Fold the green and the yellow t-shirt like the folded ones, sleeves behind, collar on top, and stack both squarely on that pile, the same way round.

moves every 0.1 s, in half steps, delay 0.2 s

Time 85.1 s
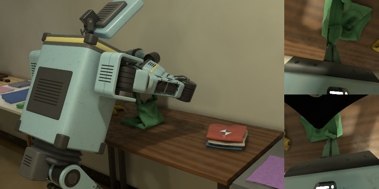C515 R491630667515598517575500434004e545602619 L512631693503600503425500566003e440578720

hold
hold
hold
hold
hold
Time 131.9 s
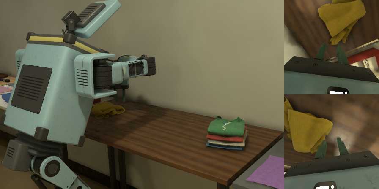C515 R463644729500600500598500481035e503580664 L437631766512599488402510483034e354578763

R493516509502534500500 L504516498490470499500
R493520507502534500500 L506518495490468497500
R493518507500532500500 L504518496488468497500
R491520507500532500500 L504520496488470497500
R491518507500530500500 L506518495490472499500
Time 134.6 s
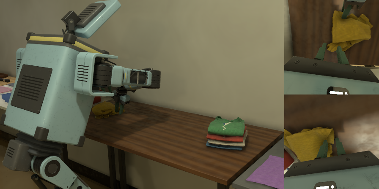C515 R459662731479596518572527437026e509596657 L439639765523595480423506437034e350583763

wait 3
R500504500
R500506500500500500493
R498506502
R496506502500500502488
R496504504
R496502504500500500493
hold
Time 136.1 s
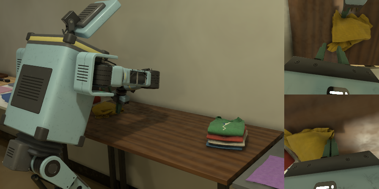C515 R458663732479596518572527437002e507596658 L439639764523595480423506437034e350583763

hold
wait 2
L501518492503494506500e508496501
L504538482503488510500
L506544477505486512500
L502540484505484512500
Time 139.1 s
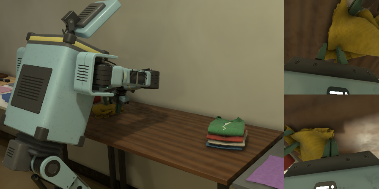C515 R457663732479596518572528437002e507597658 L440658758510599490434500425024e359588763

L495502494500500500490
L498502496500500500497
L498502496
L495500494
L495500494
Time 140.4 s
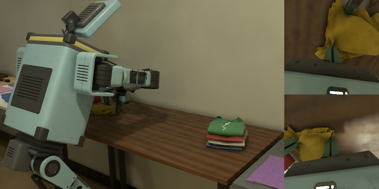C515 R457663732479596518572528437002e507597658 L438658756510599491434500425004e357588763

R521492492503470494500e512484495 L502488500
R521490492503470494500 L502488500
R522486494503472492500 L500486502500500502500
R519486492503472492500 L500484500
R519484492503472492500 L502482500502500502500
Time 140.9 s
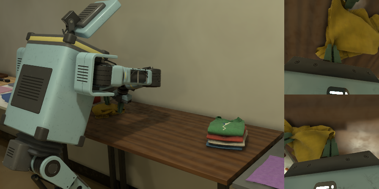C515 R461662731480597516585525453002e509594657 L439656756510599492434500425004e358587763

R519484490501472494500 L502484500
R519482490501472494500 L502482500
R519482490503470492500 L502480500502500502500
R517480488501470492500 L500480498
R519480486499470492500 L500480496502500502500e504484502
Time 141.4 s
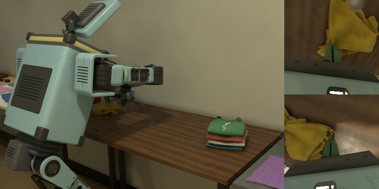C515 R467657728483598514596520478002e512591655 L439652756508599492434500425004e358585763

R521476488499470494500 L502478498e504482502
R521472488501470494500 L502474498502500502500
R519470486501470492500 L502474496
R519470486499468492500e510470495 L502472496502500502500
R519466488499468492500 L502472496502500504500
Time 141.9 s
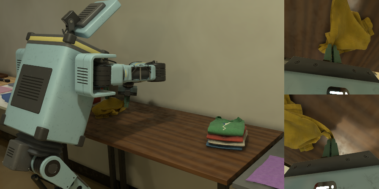C515 R472651725486598511599513506002e516586652 L439646756507600494434500425004e359581763

R517464486499470492500 L499470494
R515464489499470492500 L501468494500500502500
R515464489499470494500 L499470494502500502500
R511462489497470494500 L501468494502500502500
R509462489497472494500 L499468494502500504500
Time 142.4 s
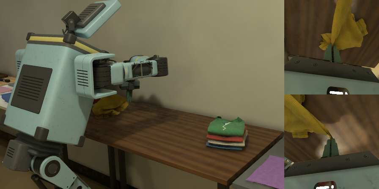C515 R477642722491599508594506535002e518579651 L439638754504600496434500425004e361578764

R505458489497472494500 L499466492
R505456487495472492500 L499464490502500504500
R505454485495472492500 L499464488
R501454486495474494500e500466496 L499462488502500502500
R499452486495474494500e496464500 L497460490502500504500
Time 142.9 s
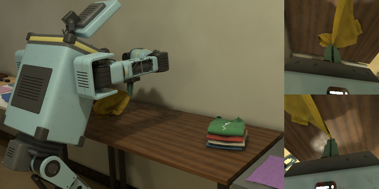C515 R479630718495600504581502559002e519572650 L440628752502600498434500425004e362574764

R497454486495474494500e498468496 L497462490
R497472490498484496500 L497478492502500502500
R500490498
L500502500
R502500500500500500500
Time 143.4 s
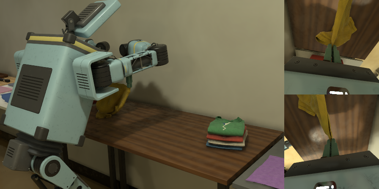C515 R478619715500600500566500575002e518564649 L439619749500600500434500425004e364569763

R500500500
hold
hold
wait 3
R500492500e502508498 L500492500
R500476500502500498500e500514500 L500476500e500498498
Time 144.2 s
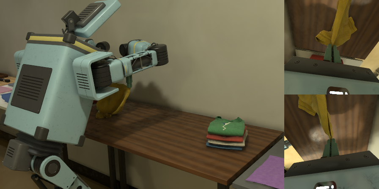C515 R479619715500600500566500575002e518564649 L439619749500600500434500425004e364569763

R500458500e496508498 L500458502502500498500e500496496
R500446500e490496499 L500446502e501486492
R500438500e486482497 L500440500e501470490
R500450500502500498500e485476495 L500450500502500500500e501466488
R500458500e485474493 L500458500e497464486
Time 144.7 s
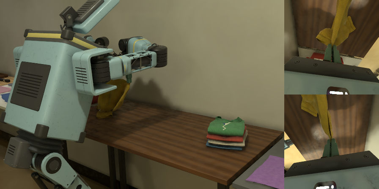C515 R479610715501600501566499575002e517565649 L439610750501600501434501425004e364567762

R500458500e483470492 L500458500e497462486
R500460500e481470492 L500458500e496462484
R500460500e479472490 L500462500e496462482
R498464500e475474488 L500464498e496464480
R500468500e471478489 L500468500e496466476
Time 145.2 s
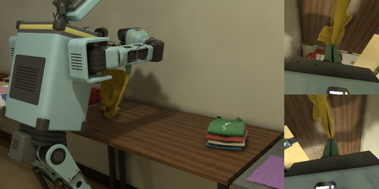C515 R479597715502600502566497575002e512558648 L439597750501600502434502425004e364557758

R500482500498498502500e467486487 L500482500498500500500e497472474
R500500500e469502489 L500500500496500502500e500486476
R500512500498500502500e482514496 L500510500e503502488
L500512500
hold
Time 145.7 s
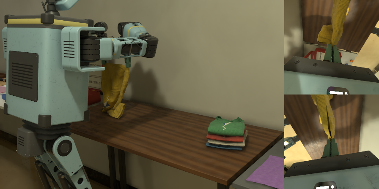C515 R479590715501600501565499576002e504553645 L439590749501600500434501425004e363548752

hold
L500492500
hold
R502494498 L502492498
R507478489e511478493 L505478491
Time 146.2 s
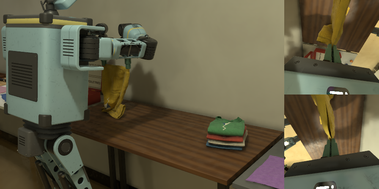C515 R478592715500600500566500575002e504555645 L439592749500600500434500425004e363550752

R510464483e519460486 L508466483
R512460479e519452484 L508460479
R510462479498500500500e516454482 L508462479e512468499
R510462479e516452482 L508462481e510460497
R510462479e514458481 L508462481e512468497
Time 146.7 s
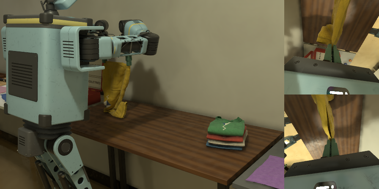C515 R480586712500600501566500575002e507548642 L440586746500600500434500425004e366547752

R512460479e514464481 L510460481e514472497
R512462479e512462481 L510462481e512466495
R512464479e510462479 L508464481e509462493
R510460481e508462481 L508460481e509462493
R510462481e508462479 L508462481e509462491
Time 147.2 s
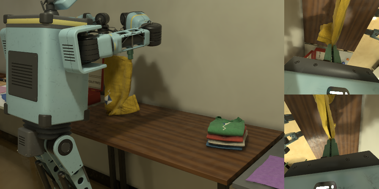C515 R483576706500600500566500575002e511537637 L443576741500600500434500425004e369538751

R512464479e506464479 L508464481e509462491
R512458479e506468479 L508458481e511464489
R510468481e505480485 L506468483
R505484489 L505482491
R502492498
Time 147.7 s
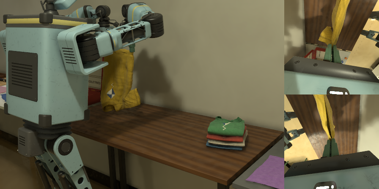C515 R486565701500600500566500576002e513527631 L446565736500600500434500425004e372528748

hold
L498500500
hold
hold
hold
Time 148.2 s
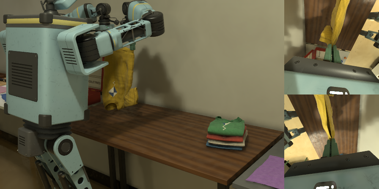C515 R487563700500600500565500576002e513526630 L446563735500600500434500425004e373526748

hold
hold
hold
hold
hold
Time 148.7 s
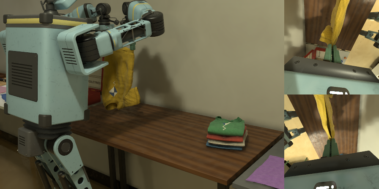C515 R487563700500600500566500576002e513526630 L446563735500600500434500425004e373526748

hold
hold
hold
hold
hold
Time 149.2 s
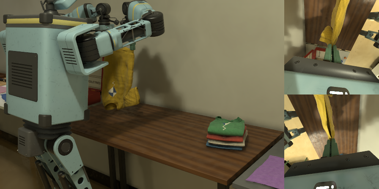C515 R487563700500600500566500576002e513526630 L446563735500600500434500425004e373526748

hold
hold
hold
hold
hold
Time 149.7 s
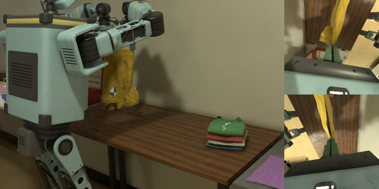C515 R487563700500600500566500576002e513526630 L446563735500600500434500425004e373526748

hold
hold
hold
hold
hold
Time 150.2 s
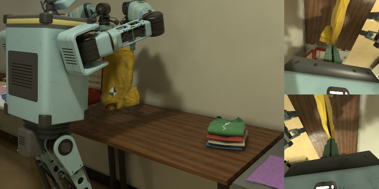C515 R487563700500600500566500576002e513526630 L446563735500600500434500425004e373526748

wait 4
R502502478502514496500 L518502496504514500500
R502504456503528494500 L537504492508528497500
R503506443503532494500 L547506485510532497500
R503508445504532496500 L549506483508532497500
R503508449504532496500 L551508483508532497500
R501508450503532494500 L553508483508532495500
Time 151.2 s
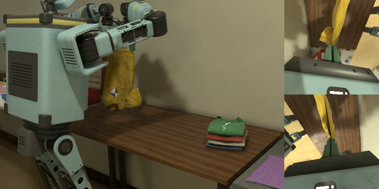C515 R487564692504600502577496564002e517526624 L453564733502600504423504436004e378526746

R501508450503532494500 L552508481508532495500
R501508450503532494500 L554508477510534495500
R503510449501534494500e511492465 L558510472510534495500
R503512451501536492500e509490467 L563512470509534493500
R503514451501536492500 L565514468507534491500
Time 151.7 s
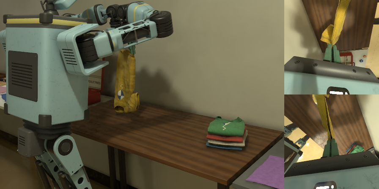C515 R487566678510599504592489538002e522526613 L467566728507599510408510463004e390527741

R501514450501536490500 L569512463507536489500
R501514452499536490500 L571514461509536489500
R504514453499536492500e501484474 L572516457509536491500
R504514457499536492500e497474474 L570516455509534491500
R504514461501536490500e498478480 L568514455509534489500
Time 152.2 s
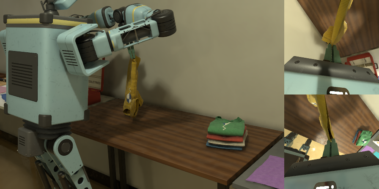C515 R488570665519598500598481505002e524525605 L485570718519597513402519496004e402529733

R503514468499534490500 L564512454507534489500
R501514472497532492500 L564514452503534490500
R501508474495532492500e494482499 L565508449503532488500
R503510474495532492500e492472497 L565510447505532485500
R502510476497532490500e492478501 L563510446505532485500
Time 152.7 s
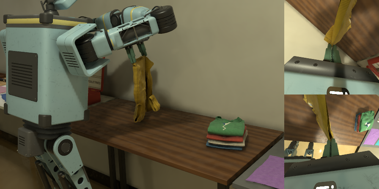C515 R488574655526596492592473473002e523521601 L504574706531595511408527529004e414532722

R502512478497532490500e496492504 L559514450503532488500
R504510482497532492500e492484505 L552506459505532487500
R507514485495530492500e491478507 L543512466503530488500
R507510489495522494500e494486505 L532512475501520490500
R507506491498512496500e498496498 L524506480501512492500
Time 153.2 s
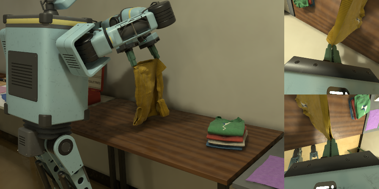C515 R489577649529594480578465448002e521515601 L520577692543590503425535556003e422536711

R507512491498508496500 L519512484499508494500
R507512493498506496500 L515510487499506494500
L508508495
R502502500
hold
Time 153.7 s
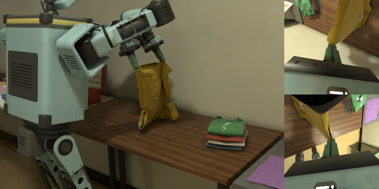C515 R491580646531591474569460440002e521514602 L526580687549587497435539565003e425539707

hold
hold
hold
hold
hold
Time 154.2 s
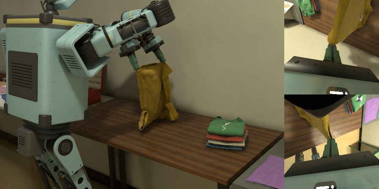C515 R492580646531591473569459440002e521514602 L527580686550587497435540565003e425540707

hold
hold
hold
hold
hold
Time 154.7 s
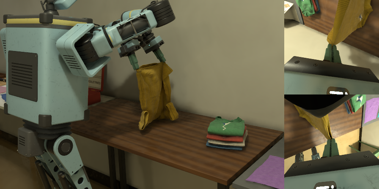C515 R492580646531591473569459440002e521514602 L527580686550587497435540565003e425540707

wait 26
R496482500498500498500 L498482502498502498500
R494464503496500496500e483464508 L496462504494502497500
R494454505495500494500e473446507 L495454507494502497500
R494456505495502494500e470444505 L494458505494502497500
R494456503495502494500e470448503 L496456502494502497500
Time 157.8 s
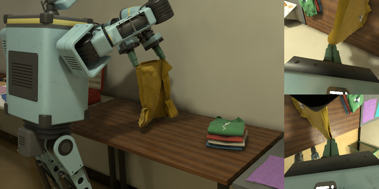C515 R491575647532590472568457441002e519511602 L526575687551586494436542564003e424538708

R496460502496500496500e476462502 L496460504496502498500
R498474502 L498472502498500498500
hold
hold
hold
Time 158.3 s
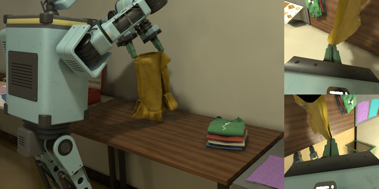C515 R490566648535588469566453442002e513500603 L525566688552585490438546563003e423534710

hold
hold
hold
hold
hold
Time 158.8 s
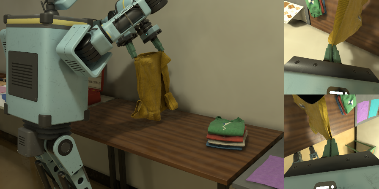C515 R490566648535588469566453442002e513500603 L525566688552585490438546563003e423534710

hold
hold
hold
hold
R493510507502500502500 L495510507502500504500
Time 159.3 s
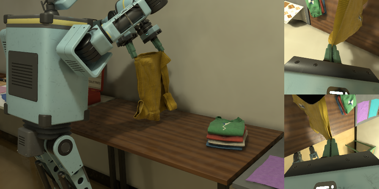C515 R490566648535588469566453442002e513500603 L525566688552585490438546563003e423534710

R485520511505500506500 L487520513505500506500
R481526516505500508500 L482526518505500508500
R480528518505500508500 L480528520505498508500
R476530520507500507500 L476530522505498508500
R474532523507500507500 L474532525505500508500
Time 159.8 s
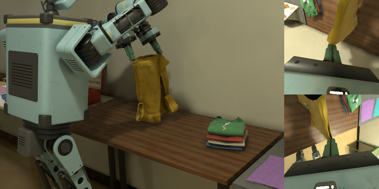C515 R487570650532591472568458440002e514501605 L522570690548587492436541564003e422535712

R470536525 L470536527501500508500
R467540529504500504500 L469538529499500508500
R461542534 L463542536499500508500
R457544536502500504500 L457546538497502506500
R454550539502500504500e476518563 L456550540497502506500
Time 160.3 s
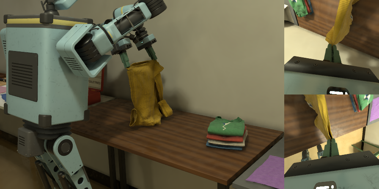C515 R479580657528593476570463439002e513505614 L514580698542591494433536565003e418539719

R454550541502500504500e474520561 L454550541499500506500
R454550541504500504500e472524561 L454550541499500508500
R452554541 L452556543497500508500
R454554541502500504500 L456552542497502508500
R456550538502500504500 L458546540499502506500
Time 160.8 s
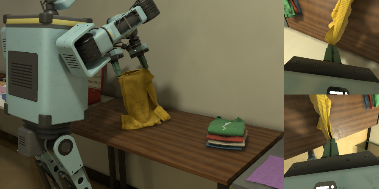C515 R467594668525594478571467438002e506511631 L502594708536593492431533564003e408546729

R457548536502500504500 L457550538499500506500
R459548534502500504500 L459550536501500506500
R461548534503500506500 L461548536501500506500
R461548534501502506500 L463546534499500506500
R463548534500502504500 L463546534499500506500
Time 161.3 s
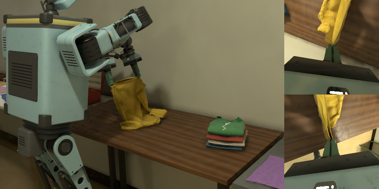C515 R455607678522595479572470437002e498521646 L490607719530595490429529565003e399553737

R463548532500500504500e467534533 L463548534
R463550532501500506500e467534531 L463548536500500504500
R463548532501500506500e466540527 L463548534499500506500
R465548532501500506500e468542525 L467546531499500506500
R467544529 L469544529501500506500
